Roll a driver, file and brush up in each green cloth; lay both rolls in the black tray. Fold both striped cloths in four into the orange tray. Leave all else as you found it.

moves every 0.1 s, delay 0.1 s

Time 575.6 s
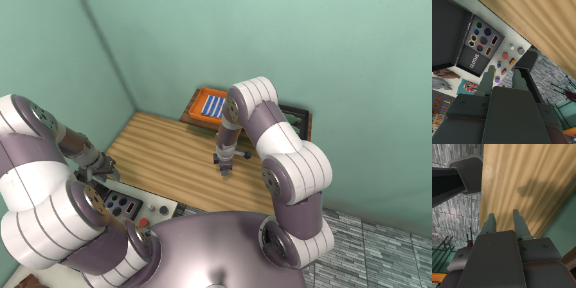C556 R510693344500600499489501599040e517570323 L399673325500600500599500510041e421557291 E494556

B490502575
B491502572
B492502568
B492502562
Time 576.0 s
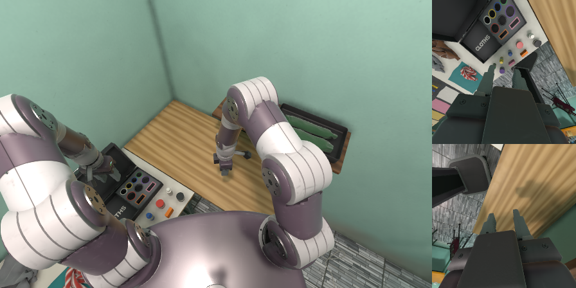C556 R510693344500600499489501599040e518570323 L399673325500600500599500510041e421557292 E494556

B493502555
B494502547
B495502539
B496501529
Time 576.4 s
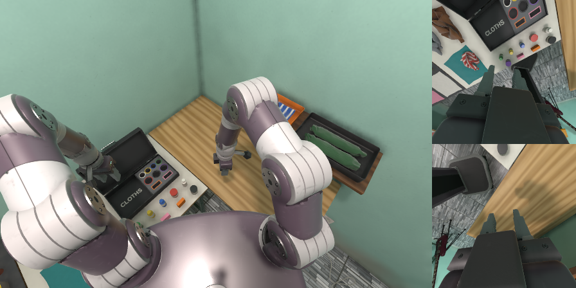C556 R510693344500600499489501599040e519570323 L399673325500600500599500510041e422557293 E494556

B498501519
B499500509
hold
hold
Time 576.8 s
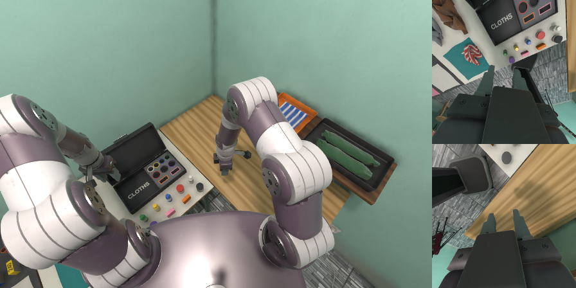C556 R510693344500600499489501599040e520570324 L399673325500600500599500510041e423557295 E494556

hold
hold
hold
E510500
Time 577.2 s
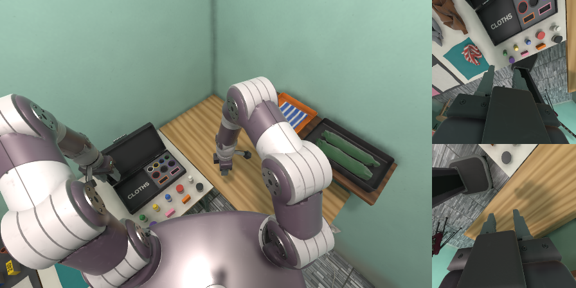C556 R510693344500600499489501599040e520570323 L399673325500600500599500510041e422557294 E494556

E532500
E564501
E596502
E623502
